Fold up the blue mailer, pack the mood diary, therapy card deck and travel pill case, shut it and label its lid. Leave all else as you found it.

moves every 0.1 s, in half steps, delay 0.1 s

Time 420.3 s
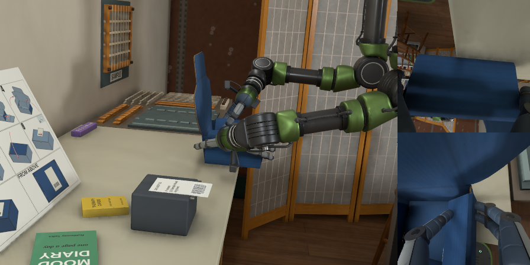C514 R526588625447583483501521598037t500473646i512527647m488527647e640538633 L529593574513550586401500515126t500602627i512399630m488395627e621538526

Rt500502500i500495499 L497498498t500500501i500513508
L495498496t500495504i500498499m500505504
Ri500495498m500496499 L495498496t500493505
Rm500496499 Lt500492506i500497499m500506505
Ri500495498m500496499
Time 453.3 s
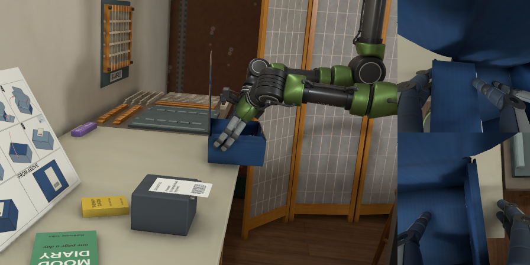C514 R529597627463593508509495600121t500430645i512568647m488568646e636538634 L522583579450582529519478596061t500524641i512445648m488449649e628537521

L490552497472482503500
L488560496469480504500
Rt500506502 L487566497465478503500
L487572495462476503500t500473493
R493504499500500500500 L492504501500500500500
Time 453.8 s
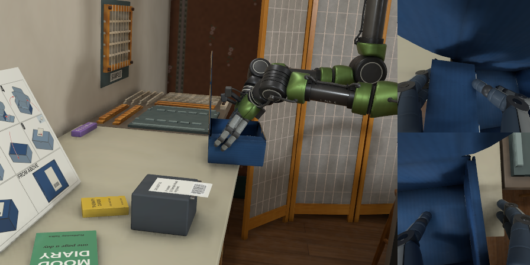C514 R529597627463593508509495599120t500431645i512568647m488568646e636538634 L522584581445581518513487598061t500522637i512442648m488446648e628537520

L492504497
R492504501501500498500t500505502 L491504495501502496500
Rt500503502 L493508499
Lt500473490i500531498
Rt500502501 Lt500486497i500515499m500511499
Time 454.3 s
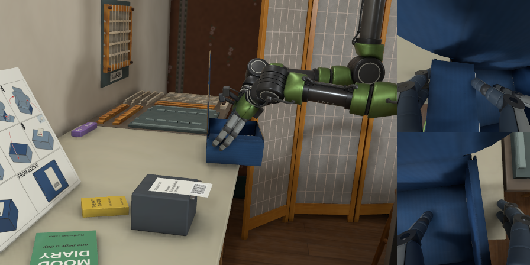C514 R528597627464593506509497600118t500433647i512568647m488568646e636538634 L521583581447581524516481597061t500522641i512443648m488447648e628537520

Rt500502501 Lt500517506i500502498m500498497
Rt500501500 Lt500519506i500501497m500497496
Lt500521505m500497495
Lt500522503i500501499m500499499
Rt500501500 Lt500513502i500500501m500501502
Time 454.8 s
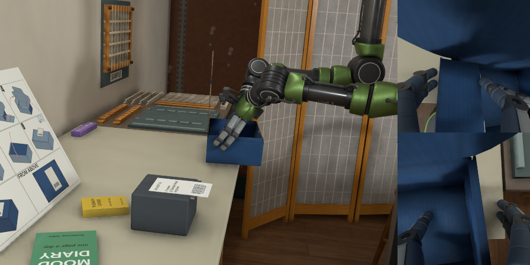C514 R528597627464593507509496599119t500432646i512568647m488568646e636538634 L520584580447582521514484598079t500540647i512444645m488444644e628537520

Rt500501500 Lt500498501i500500502
Rt500499500 Lt500487498i500501503
Lt500484498i500502504
Li500504503
Lt500494499i500505502
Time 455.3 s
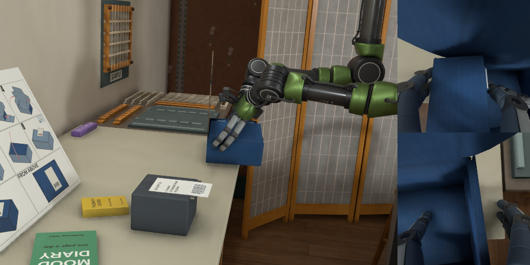C514 R528597627464593507509496599120t500431646i512568647m488568646e636538634 L520585580446582520514486598074t500535646i512443649m488446646e628537520

Li500506499
Rt500499499 Li500503497
Li500497496
Li500495495
L503498500503502500500i500494496
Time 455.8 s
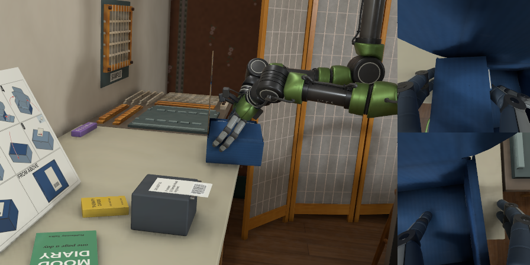C514 R528598628464593507509496599120t500431646i512568647m488568646e636538634 L520585580446582520514486598071t500532646i512444645m488446646e628537520

L502496497512508497500i500496498
Rt500498500 L505492494521514493500i500499502
L503490492526518490500i500502503
L503490492525518491500i500504503m500501500
L502494494518512494500m500502501
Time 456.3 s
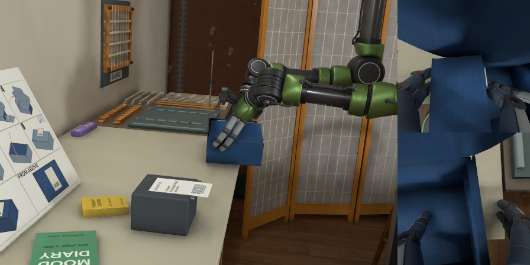C514 R528598627464593507509496599121t500430646i512568647m488568646e636538634 L521584580452581532520475595073t500532646i512441645m488445646e627537522

Li500505502m500503501
Li500507502m500501500
L502500501i500508502
Li500507502
Li500506501m500499500
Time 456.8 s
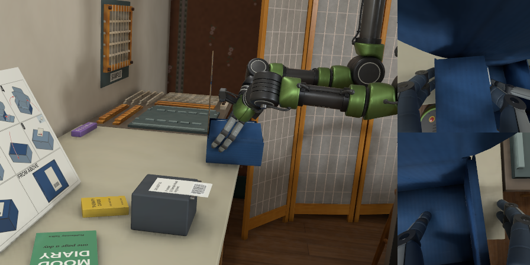C514 R528598627464593507509496599121t500430646i512568647m488568646e636538634 L521583579455580539523469592070t500532646i512445647m488447647e626537523

Li500505500
Rt500500499 Lt500499499i500504499
R503506500 Li500502500
R503510500 Lt500500501i500500501
R504512498 L501500498503502500500t500502501i500498501m500499500
R504516498 L500500497506504499500t500504501i500497501m500497500
R504516498t500500501 L498500493507504501500t500505500i500496501m500496500
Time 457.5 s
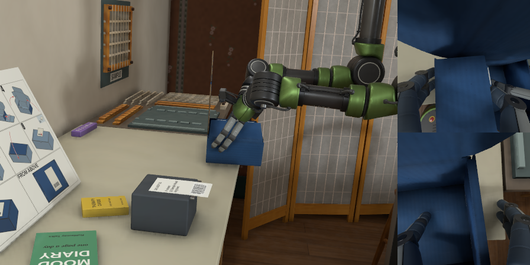C514 R528598627463593506509497600121t500430644i512568647m488568646e636538634 L521583580455580539524468592072t500533646i512443648m488445647e626537523

Rt500500501 L496500492510506500500t500514500i500491500m500491500
L495500491510506500500t500525500i500484499m500488500
L495500493511506499500i500483498m500492500
L497500495508504499500t500514499i500491499m500498500
Rt500501501 L498500496i500500499m500504500
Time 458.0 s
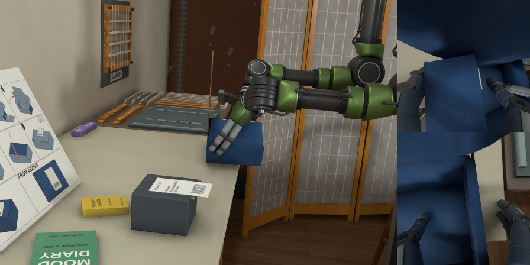C514 R528598627463593505509498600121t500430645i512568647m488569646e636538634 L520583578457577546527462588112t500557647i512423646m488433647e624538524

Li500504500m500506499
Lm500506500
Li500501500
Rm500500501 Li500503500m500503500
Li500505500m500507500
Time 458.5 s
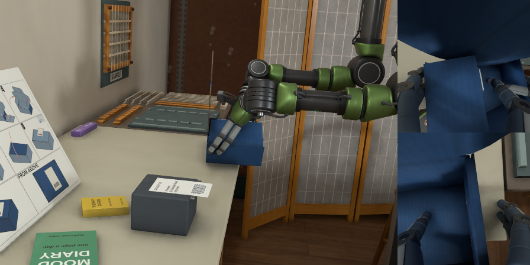C514 R528598627463593505509499600121t500430646i512568647m488569646e636538634 L520583578457577548528461588110t500560646i512427646m488439647e624538524

Li500511502m500517501
Li500523505m500516501
R503516500m500499500 Li500524504
Li500520502
Li500513499
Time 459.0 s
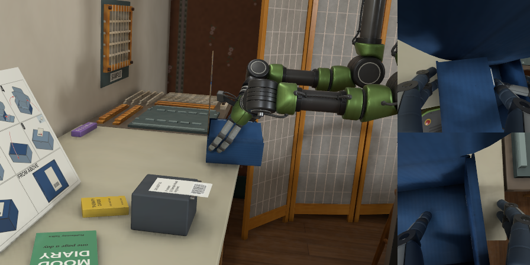C514 R528598627463593505509498600121t500430646i512568647m488569647e636538634 L520583578457577548528461588092t500560646i512449651m488453647e624538524

Li500513499m500504500
Li500514498
Rm500499500 Li500517498m500502500
Li500519498
Li500521497
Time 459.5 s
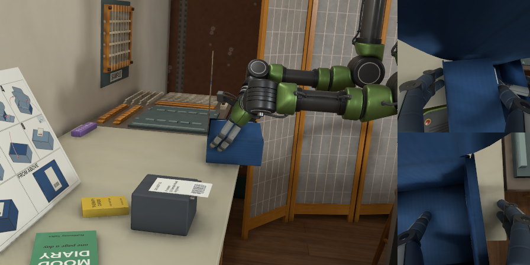C514 R528598627463593505509498600121t500430646i512568647m488569647e636538634 L520583578457577548527461588088t500562645i512456649m488457647e624538524

Li500523497
hold
hold
Rm500498500
Lt500504500i500504500
